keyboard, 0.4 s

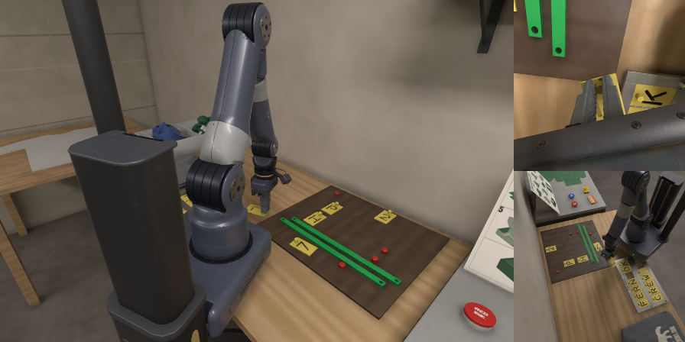R 22 545 809, 1 100 -3, -43 -3 -90, 11. Base. Camera 625, -1 45 89, 100 1 0

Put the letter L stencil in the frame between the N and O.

> a37 w19 q17 x4
